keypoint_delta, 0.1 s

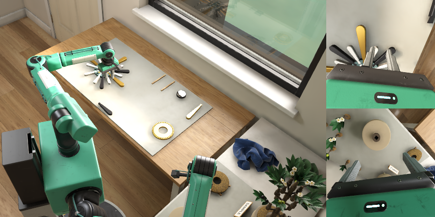R 199 1207 619, 1 100 1, -8 -1 100, 110. L -228 1450 1488, 0 100 0, -80 0 -61, 29. Base. Camera 2317, 5 75 66, 100 -6 0

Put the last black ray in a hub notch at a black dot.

R500500499500500501500500501 L500500487494501508505501490 B500500500
